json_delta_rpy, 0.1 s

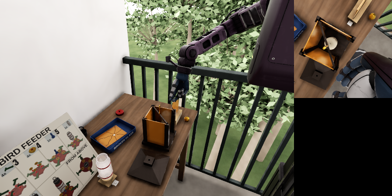R 373 -139 1060, 7 86 -50, -3 -50 -87, 16, tips 12 25 104, 20 54 105, 5 53 105, -8 34 55, -18 33 50. Base. Camera 119 436 1450, 47 -71 -53, -84 -54 -4

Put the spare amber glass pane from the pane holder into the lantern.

{"arm": {"position": {"x": 0.3, "y": 0.0, "z": -0.1}}, "base": {"forward": -3.7, "left": 0.3, "turn_left": 0.0}}
